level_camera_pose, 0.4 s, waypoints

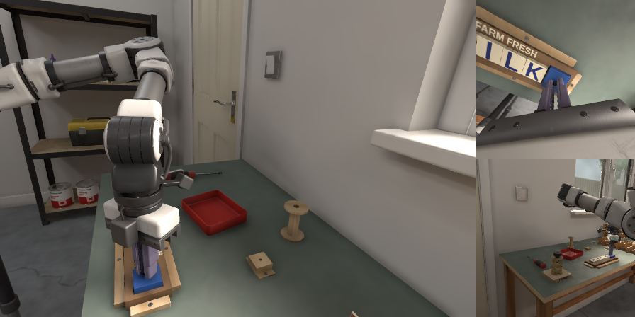R -138 322 331, -1 100 1, 91 1 -42, 8. Base. Camera 1170, 2 34 94, 100 -5 0
R465580333499600501591501458008 B500500500

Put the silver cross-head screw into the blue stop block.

R465581333499600501591501458000
